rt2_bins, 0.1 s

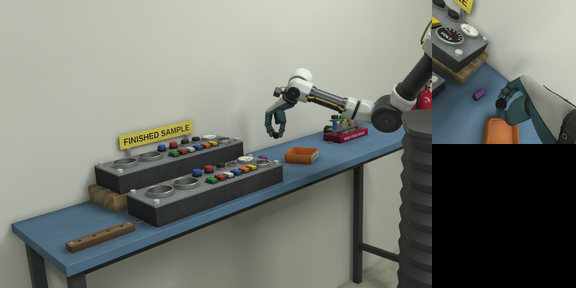R 549 -431 115, 0 0 -100, 84 -53 0, 19, tips 15 29 124, 24 63 126, 6 63 125, -10 43 56, -22 42 51. Base. Camera 272 1339 535, 27 -93 -24, -96 -26 -6

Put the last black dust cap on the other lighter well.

0 129 129 128 128 128 128 243 128 128 128 128 128 128 128 128 128 128 128 128 128 128 128 128 128 128
